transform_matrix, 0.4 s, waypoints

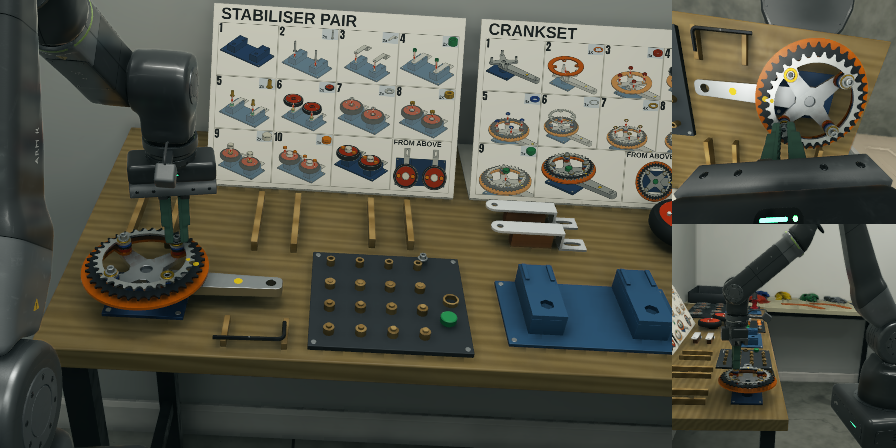R 477 -140 80, 0 0 -100, -9 100 0, 9. Base. Camera -441 -231 737, 81 -11 -57, -10 -99 5
matrix: -0.996 -0.089 -0.002 0.477 -0.089 0.996 0.003 -0.140 0.002 0.003 -1.000 0.080; gripper: 0.009
base: 0.000 0.000 0.000

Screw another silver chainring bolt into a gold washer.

matrix: -0.996 -0.089 -0.003 0.477 -0.089 0.996 0.004 -0.140 0.002 0.004 -1.000 0.080; gripper: 0.019
